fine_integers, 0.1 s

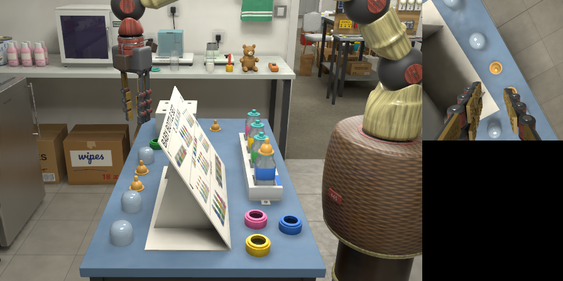R 754 -163 224, -1 1 -100, 67 -74 -1, 34. Base. Camera 924 867 578, -32 -86 -39, -94 35 1
75356,-16262,22384,-29246,-11277,46,3431,0,0,0

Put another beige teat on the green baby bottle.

75849,-16475,16390,-29310,-11265,-57,3432,7,1,0
